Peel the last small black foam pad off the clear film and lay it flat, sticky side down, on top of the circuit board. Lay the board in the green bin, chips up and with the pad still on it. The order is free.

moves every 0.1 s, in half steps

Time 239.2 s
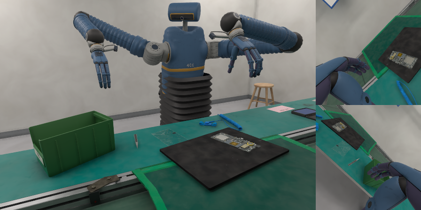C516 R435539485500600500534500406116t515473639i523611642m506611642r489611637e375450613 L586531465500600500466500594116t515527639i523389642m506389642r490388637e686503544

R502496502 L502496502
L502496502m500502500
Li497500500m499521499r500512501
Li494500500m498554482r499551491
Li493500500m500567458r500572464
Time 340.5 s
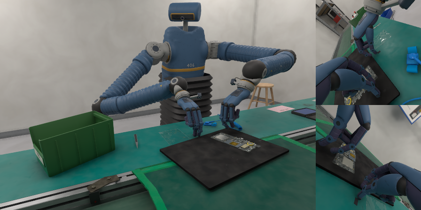C516 R533586436507594467520466408000t516533645i523557642m500535583r488531571e416579524 L570581439500600500587500548002t515472644i518444643m503466582r492468570e675525538

R502504513t499470496
Rt498469496
hold
Rt498468496
R502504513t498468495 Li500501500
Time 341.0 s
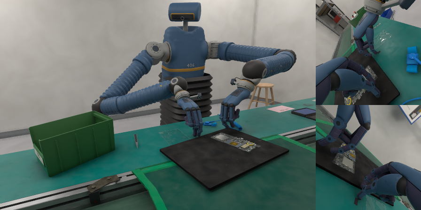C516 R533586436507594467520466408000t516533645i523557642m500535583r488531571e416579524 L570581439500600500587500548002t515472644i518444643m503466582r492468570e676525538

R501504515
R501504516t498467495i499499500
hold
Rt497465495
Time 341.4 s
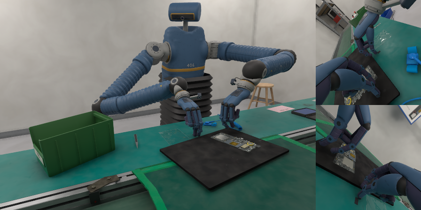C516 R533586436507594467520466408000t516534645i522557643m500535583r488531571e415579524 L570581439500600500587500548002t515472644i519444643m503466582r492468570e676525538

hold
Rt497464495
Rt497464494
R501504515
R501504516
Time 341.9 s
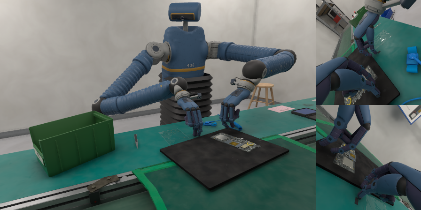C516 R533586436507594467520466408000t516534645i522557643m500535583r488531571e415579524 L570581439500600500587500548002t515472644i519444643m503466582r492468570e676525538

hold
R500502518t497463494e496496501
R500502518e496496501
Re498498502
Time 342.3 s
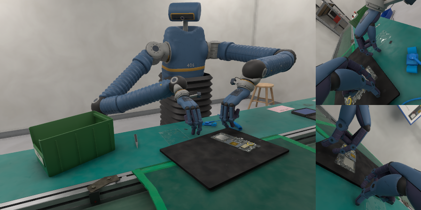C516 R533585438508594467520466408012t515519644i522557643m500535583r488531571e415578524 L569580440500600500587500548002t515472644i519444643m503466582r492468570e675524538

Rt498477494i500499500
Rt498480494
Rt498482494
R501510504t498484495
Rt498486495
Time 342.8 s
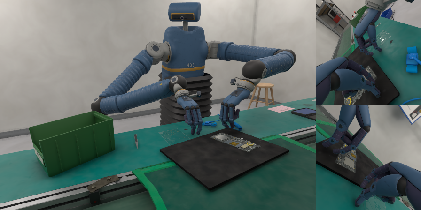C516 R533586438507595468521468408013t514519644i523557643m500535583r488531571e415578524 L570581439500600500587500548002t515472644i519445643m503466582r492468570e675525538

Rt498487495
Rt498488495
Rt498489496
Rt498490496
Rt499491496
Rt499492496
Rt499492496
Rt499492496
R500502498t499492496 L498496508
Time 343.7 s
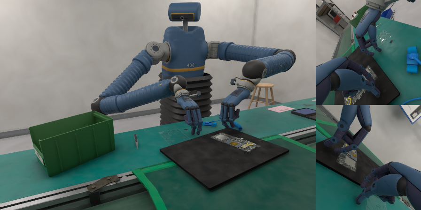C516 R533586439507595469521468408007t514524644i523557643m500535583r488531571e414578524 L569581439500600500587500548002t515472644i519445643m503466582r492468570e675525538

R500494498t499492497 L495496515
R502486500 L491494525
R501480504t499491497 L488490532
R499484518496492499500t500498499 L486490538
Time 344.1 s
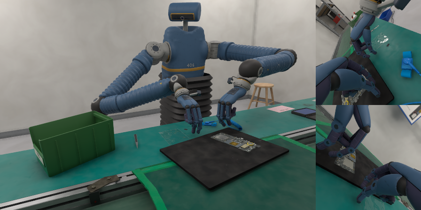C516 R533584439507594468521467408004t515527644i523557643m500535583r488531571e415577523 L567580444500600500587500549002t515472644i519445643m503466582r492468570e677524539

R495490536494482499500t500499500 L486492540e507494503
R491498545492476498500t500499500 L486492540
R491502547493474497500 L486492538
R492504539494476497500 L486492538
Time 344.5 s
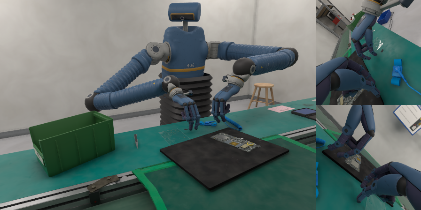C516 R531584448515593465536462415005t515527644i523557643m500535583r488531571e404573530 L564579453500600500587500549002t515472644i519445643m503466582r492468570e680522540

R496504530496482497500i499499499 L486492538
R499504518498490500500 L484492538
R500504510 L484492538e500496500
R499504506500498500500 L488492532e500496500
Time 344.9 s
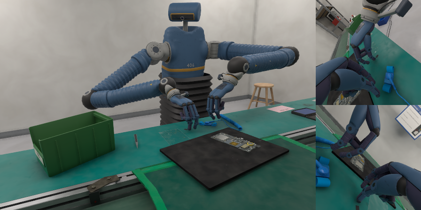C516 R531586451517592465542461418004t515527644i522557642m500535583r488531571e399569534 L561578460500600499587500548002t515472644i519445643m503466582r492468570e682521541

R497504506m499500500 L490494529e500498500
R495502505 L493496525
R493502507 L495494517
R492500509t499497500 L498496510
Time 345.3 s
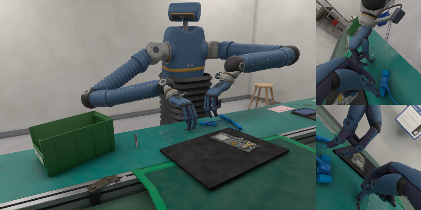C516 R530586452518592465542461418001t516530644i522557642m500535583r488531571e398568535 L559577464500600500587500548002t515472644i519445643m503466582r492468570e683520542

R492500509t499495500
R490500508500508500500
R490500508500518500500t498494500
R490500508500522500500t498493500e514522501
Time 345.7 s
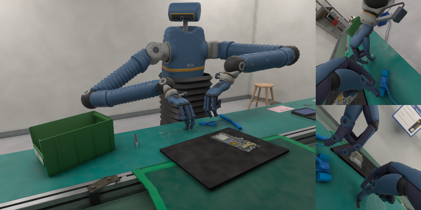C516 R528586453515592464535461415001t516530644i522557642m500535583r488531571e397569536 L559577464500600500587500548002t515472644i519445643m503466582r492468570e683520542

R492500509500522500500
R493500507500518502500t498492500
Rt498492499
hold
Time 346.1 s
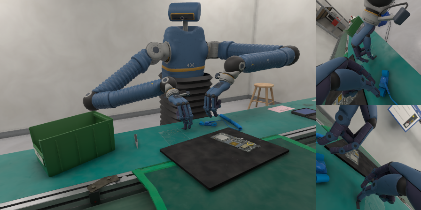C516 R526586454512592462527461412003t515528644i522557642m500535583r488531571e400572536 L559577464500600500587500548002t515472644i519445643m503466582r492468570e683520542

Rt498492499
Rt498492499
Rt498492500
R499502504500502500500t498491500 L499496504
R495502507500512500500 L499496506
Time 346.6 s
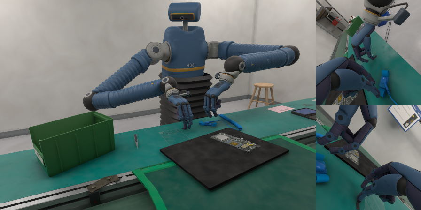C516 R526586454511592462526461412003t515528644i522557642m500535583r488531571e400572536 L559577465500600500587500548002t515472644i519445643m503466582r492468570e683520542

R492502511500520500500i500499500 L496498509
R490502510500522502500 L495498513
R489502512500524502500t498490499 L493498517
R491502513500524500500 L492496519
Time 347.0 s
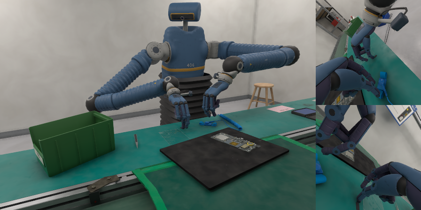C516 R524586456506592461512461409004t515527644i523557642m500535583r488531571e404578536 L558578467500600500587500549002t515472644i519445643m503466582r492468570e683520542

R491502513500524502500 L490498518
R491502515500524502500 L491498517
R493502517500522502500e524522494 L493498517
R494502519 L493496517
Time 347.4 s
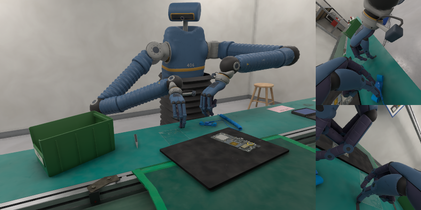C516 R521586458499592461497461408004t514526644i523556642m500535583r488531571e409583535 L556578470500600500587500548002t515472644i519445643m503466582r492468570e683520542

R494502521 L492496519
R491502523500502500500t499492499 L490498518
R491502523 L493498517e496498497
R493502525 L493498515
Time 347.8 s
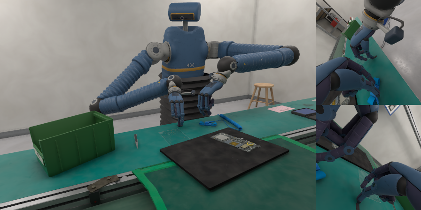C516 R520586462499592461495461408005t515526644i523556642m500535583r488531571e407583536 L554578474500600500587500549002t515472644i519445643m503466582r492468570e683520542

R493502525t499493499 L495496513
R494502521 L496498511
R495502515
R498502512 L499498504
